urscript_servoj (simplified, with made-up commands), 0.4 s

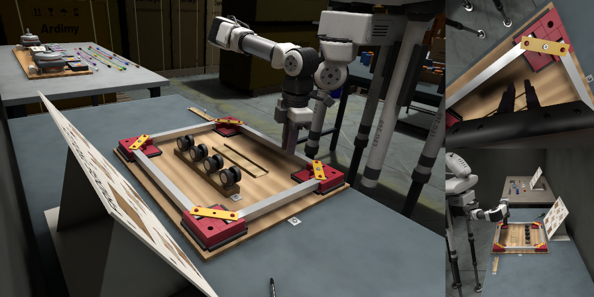R joints 38 104 -81 141 -74 84 112, 480 174 69, 0 1 -100, 13 99 1, 20. Torso joints 553. Base. Camera 917 778 420, -34 -83 -45, -93 36 5
servoj([0.6547, 1.8178, -1.4059, 2.4693, -1.2869, 1.4716, 1.9550])
rq_move(208)
set_torso([0.553])
set_base([0.000, 0.000, 0.0000])

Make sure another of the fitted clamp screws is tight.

servoj([0.9191, 1.6851, -1.3626, 2.4819, -1.3388, 1.6124, 0.9991])
